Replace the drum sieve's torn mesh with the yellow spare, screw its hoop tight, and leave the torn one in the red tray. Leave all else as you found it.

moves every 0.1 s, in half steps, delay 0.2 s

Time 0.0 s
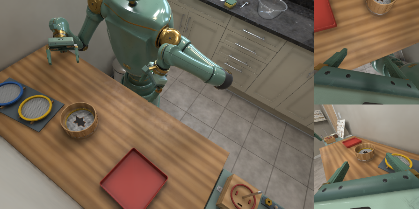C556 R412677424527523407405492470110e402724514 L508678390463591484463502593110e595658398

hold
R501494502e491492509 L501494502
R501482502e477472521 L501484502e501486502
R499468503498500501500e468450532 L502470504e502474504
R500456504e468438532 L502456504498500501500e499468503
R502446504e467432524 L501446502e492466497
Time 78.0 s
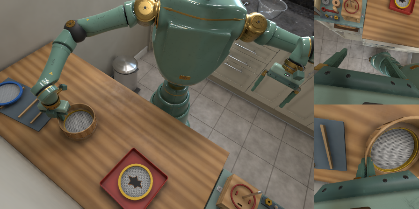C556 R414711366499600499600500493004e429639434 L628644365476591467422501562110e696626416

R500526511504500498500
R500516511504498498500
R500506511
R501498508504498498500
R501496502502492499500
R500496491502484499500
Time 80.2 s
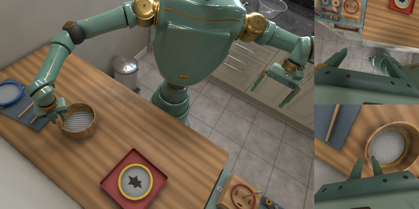C556 R415699358499600499592502540028e430636428 L627644364476591467422501562110e696626416

R530434543484458532540
R536446545483456534531
R537450543482454532500
R536452541481456531500
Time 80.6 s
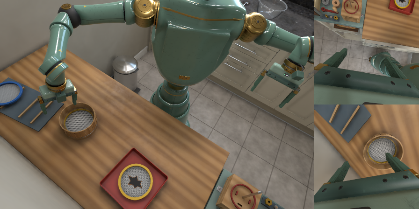C556 R421682365481597486576523560110e425627442 L627644364476591467422501562110e696626416

R530462533487464524500
R521474521492476517500
R511488510495488509500
hold
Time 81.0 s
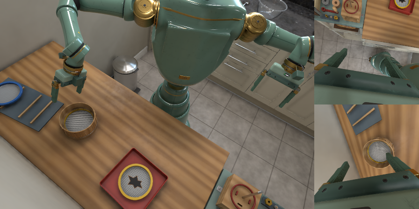C556 R429673373468589467548545575110e424617460 L627644365476591467422501562110e696626416

hold
hold
hold
hold
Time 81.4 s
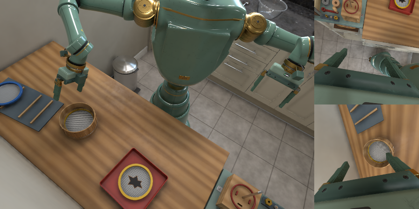C556 R430672374468588465546546576110e425616461 L627644364476591467422501562110e696626416

hold
hold
hold
hold
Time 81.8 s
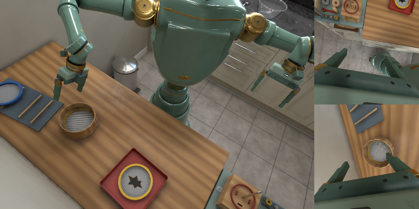C556 R430672374468588465546546576110e425616461 L627644364476591467422501562110e696626416

hold
hold
hold
hold
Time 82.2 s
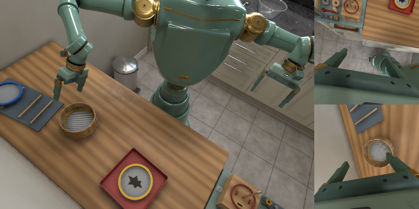C556 R430672374468588465546546576110e425616461 L627644364476591467422501562110e696626416

done
